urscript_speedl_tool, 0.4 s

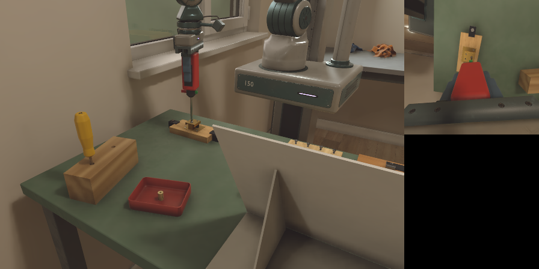R -36 226 851, 0 100 0, -31 0 -95, 42. Base. Camera 426, 0 45 90, 100 1 0

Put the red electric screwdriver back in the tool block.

speedl(in_tool([-0.021, 0.044, -0.091, 0.00, 0.00, -0.01]), a=5)
rq_move(181)
set_base([0.000, 0.000, 0.000])
